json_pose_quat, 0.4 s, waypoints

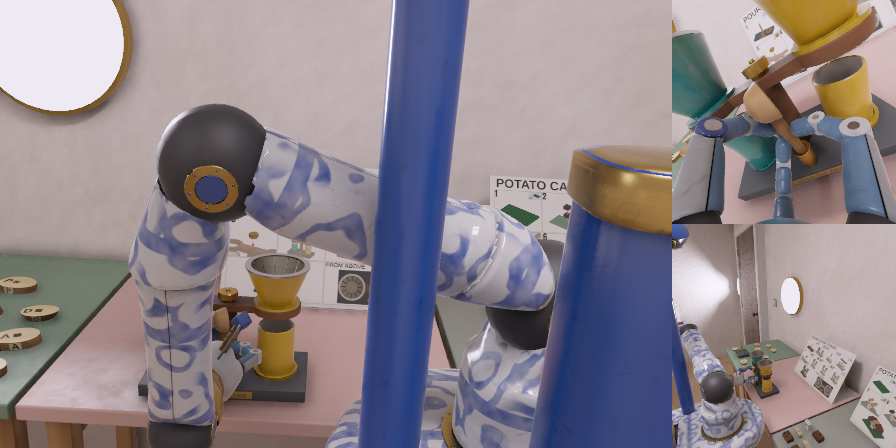R 316 371 82, 99 4 -14, -10 -50 -86, 16, tips 0 -17 132, 15 8 132, -13 7 132. Base. Camera -491 204 537, 95 1 -30, 2 -100 5
{"arm": {"position": [0.316, 0.371, 0.082], "rotation": [0.341, -0.660, 0.368, -0.560], "gripper": 0.016, "thumb": [0.000, -0.017, 0.132], "index": [0.015, 0.008, 0.132], "middle": [-0.013, 0.007, 0.132]}, "base": [0.000, 0.000, 0.000]}

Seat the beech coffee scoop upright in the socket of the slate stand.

{"arm": {"position": [0.317, 0.367, 0.082], "rotation": [0.205, -0.562, 0.506, -0.622], "gripper": 0.014, "thumb": [0.000, -0.017, 0.131], "index": [0.012, 0.006, 0.130], "middle": [-0.012, 0.007, 0.131]}}
